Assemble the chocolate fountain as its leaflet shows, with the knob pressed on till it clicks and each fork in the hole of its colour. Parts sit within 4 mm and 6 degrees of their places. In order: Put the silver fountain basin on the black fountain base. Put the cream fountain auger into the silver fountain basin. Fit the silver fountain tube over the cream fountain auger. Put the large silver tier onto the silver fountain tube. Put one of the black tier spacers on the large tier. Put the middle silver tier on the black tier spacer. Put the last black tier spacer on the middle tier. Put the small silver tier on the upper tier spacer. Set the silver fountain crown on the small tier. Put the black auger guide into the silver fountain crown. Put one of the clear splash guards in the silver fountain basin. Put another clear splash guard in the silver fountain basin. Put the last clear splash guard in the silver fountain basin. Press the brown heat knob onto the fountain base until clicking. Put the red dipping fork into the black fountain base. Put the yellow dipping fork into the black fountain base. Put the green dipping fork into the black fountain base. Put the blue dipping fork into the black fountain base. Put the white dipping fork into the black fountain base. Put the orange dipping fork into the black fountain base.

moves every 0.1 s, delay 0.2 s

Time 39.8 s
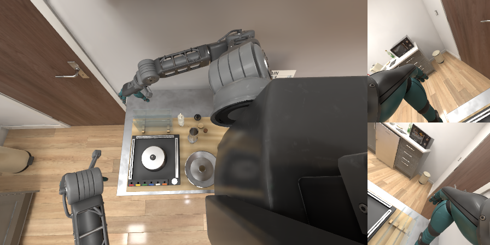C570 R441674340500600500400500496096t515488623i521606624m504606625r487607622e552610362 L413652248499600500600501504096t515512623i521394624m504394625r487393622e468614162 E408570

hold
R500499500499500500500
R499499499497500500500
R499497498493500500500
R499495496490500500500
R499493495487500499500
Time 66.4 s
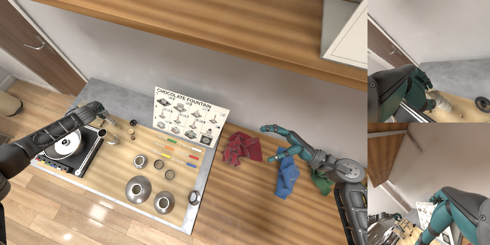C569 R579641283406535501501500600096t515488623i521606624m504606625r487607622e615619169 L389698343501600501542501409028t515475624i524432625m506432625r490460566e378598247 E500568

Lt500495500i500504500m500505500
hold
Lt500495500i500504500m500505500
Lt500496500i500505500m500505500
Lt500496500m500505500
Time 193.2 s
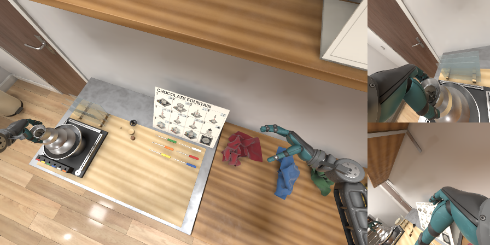C569 R580645282406535499499500600096t515488623i521606624m504606625r487607622e618623169 L333677301500600500543500410090t515504625i524398625m506401626r490458558e366600196 E500568

hold
Lr500500503
Li500499500
hold
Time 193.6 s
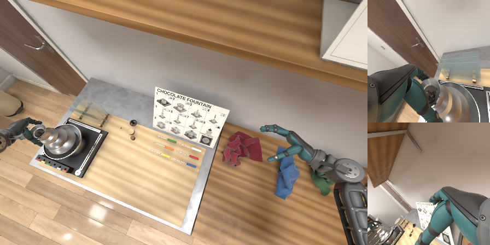C569 R580645282406535499499500600096t515488623i521606624m504606625r487607622e618623169 L333677301500600500543500410096t515511623i524396625m506394625r490460565e366600196 E500568

hold
L500497500
L500492500
L500487500
L500484500
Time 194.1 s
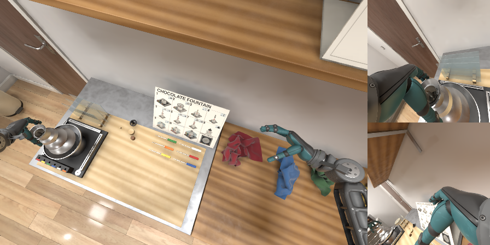C569 R581645282406535499499500600096t515488623i521606624m504606625r487607622e618623169 L333676301500600500543500410096t515512623i524395625m506394625r490460566e366600196 E500568

L500487500
L501491500
hold
hold
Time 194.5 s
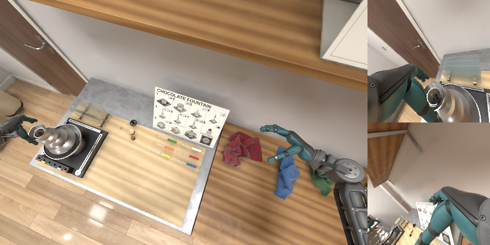C569 R580645282406535499499500600096t515488623i521606624m504606625r487607622e618623169 L333670301500600500543500410096t515512623i524395625m506394625r490460566e365597195 E500568

hold
L504499503t500483501i500514501m500512500
L510499506501499500500
L523501513501498499500t500485501i500512500m500512500
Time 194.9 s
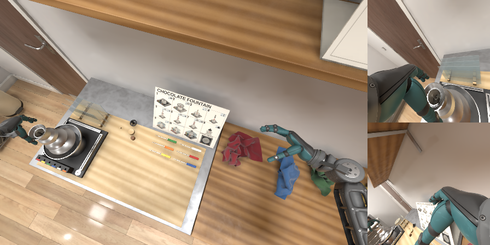C569 R580645282406535499499500600096t515488623i521606624m504606625r487607622e618623169 L333669301500600500543500410096t515511623i524395625m506395625r490460566e365597194 E500568

L535505519501498497500t500487500i500509499m500512500
L542507524502497497500t500485500i500511500m500512500
L544510524502496497500t500486500i500512500m500512500
L545514523502497497500t500491500i500512500m500512500
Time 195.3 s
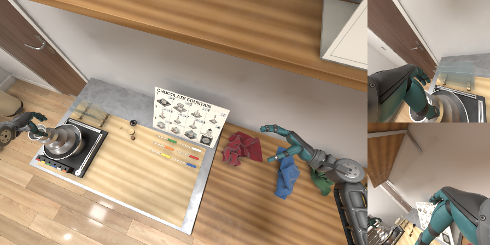C569 R580645282406535499499500600096t515488623i521606624m504606625r487607622e618623169 L344670308502600501546500411064t515491624i524413625m506411625r490460566e366600197 E500568

L545517522502497497500t500498500i500505500m500510500
L543522520502497497500t500498500i500505500m500505500
L541528517502497497500t500501500i500501500m500500499
L538533514502496496500t500495499i500504499m500501499r500500499
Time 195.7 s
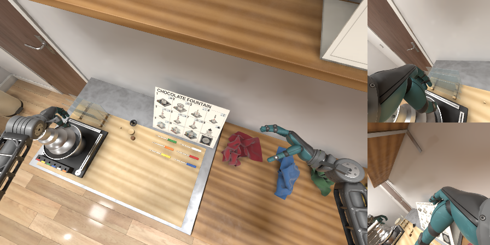C569 R580645282406535499499500600096t515488623i521606624m504606625r487607622e618623169 L364677318507600505550501414040t515480624i524425625m506426625r490460566e372612204 E500568

L537536513502496496500t500499500i500501500m500501500r499500500
L536536513502496497500t500495499i500503500m500504500r500500499
L536536513503496497500t500501501i500500501m500501501r500500501
L536536514503496496500t500501500e529523514
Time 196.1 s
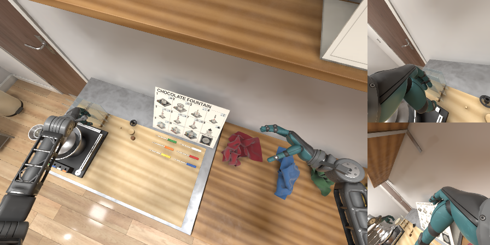C569 R580645282406535499499500600096t515488623i521606624m504606625r487607622e618623169 L381691325512599508555500417036t515478624i524428625m506426625r490460565e383625210 E500568

L535537514502496497500i500499500e530520516
L534537515502496498500
L535537514503497497500
L535537514503497497500
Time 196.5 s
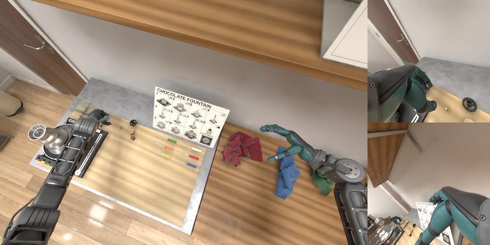C569 R579641283406535501501500600096t515488623i521606624m504606625r487607622e615619169 L398705336517598512560500420036t515478624i524428626m506427625r490460566e397634222 E500568

L533535514502497498500
L531530513501498499500
L526525511501498499500
L518517508
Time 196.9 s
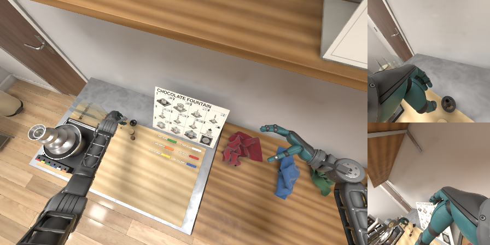C569 R579641283406535501501500600096t515488623i521606624m504606625r487607622e615619169 L411719342520597515562500422036t515479624i524428625m506427625r490460566e409638229 E500568

L512510505501499500500
L505505502
hold
hold
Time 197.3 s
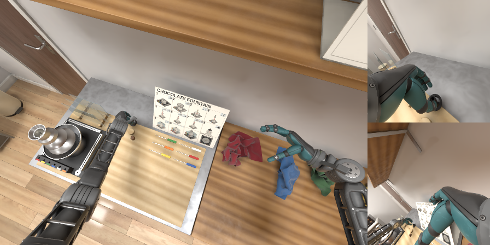C568 R579641283406535501501500600096t515488623i521606624m504606625r487607622e615619169 L419726345520596517564500423036t515479624i524428625m506427625r490460566e419639235 E500568

hold
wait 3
L500504500
L500509500
L500513500
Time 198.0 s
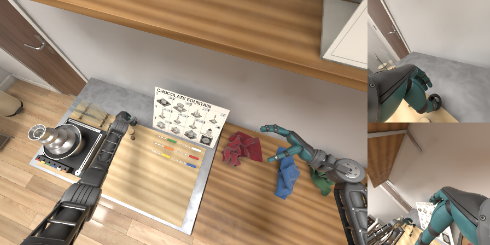C569 R579641283406535501501500600096t515488623i521606624m504606625r487607622e615619169 L418726345520596517564500423036t515479624i524428625m506427625r490460566e419639236 E500568

L500516500
L500515500500500499500
L500511500
L499506500
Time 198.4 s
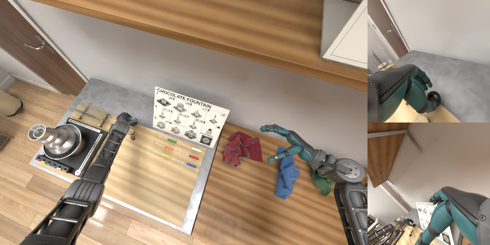C569 R579641283406535501501500600096t515488623i521606624m504606625r487607622e615619169 L418731345520596517564500423036t515479624i524428625m506427625r490460566e422637239 E500568

hold
hold
hold
Lt500495500i500505500m500505500
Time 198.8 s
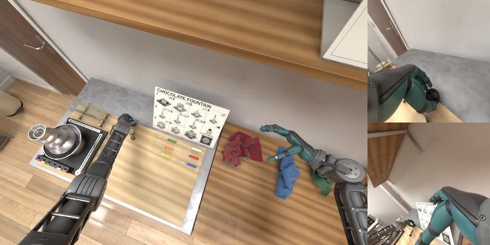C569 R579641283406535501501500600096t515488623i521606624m504606625r487607622e615619169 L418734345521596517564500423036t515479624i524428625m506427625r490460566e424636243 E500568

hold
Li500505500m500505500
Lt500496500i500505500m500499500
Li500505500m500498500
Lt500497500i500505500m500498500
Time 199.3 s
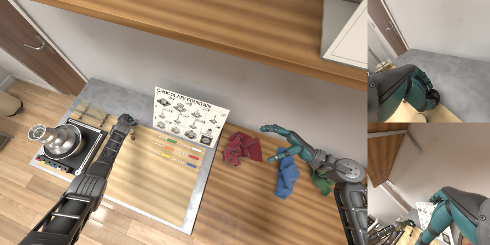C569 R579641283406535501501500600096t515488623i521606624m504606625r487607622e615619169 L418734345521596517564500423027t515474624i524432625m506432625r490460566e424636243 E500568

Lt500497500i500505500
Lt500496500i500505500
Li500505500
Lt499496500i500506500
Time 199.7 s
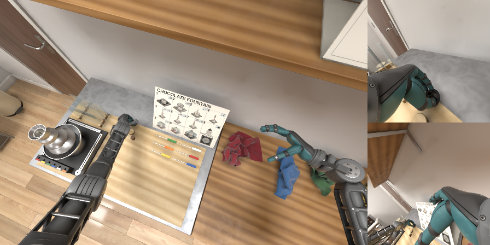C569 R579641283406535501501500600096t515488623i521606624m504606625r487607622e615619169 L418734345521596517564500423022t515471624i524438626m506430625r490460566e424636242 E500568

Lt499501500i500506500
Lt500498499i500502499m500502499
Lt501493498i499503498m500504499r500500498
Lt502491498m500504499r500500497
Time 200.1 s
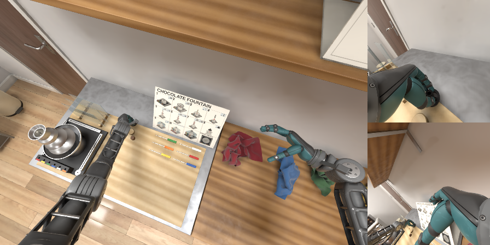C569 R579641283406535501501500600096t515488623i521606624m504606625r487607622e615619169 L418734345521596517564500423017t515469625i524443626m506430625r490460566e424636242 E500568

hold
Lt501495499i499504499m500502500r500500497
Lt500498500m500501500r500500497
Lt500499500
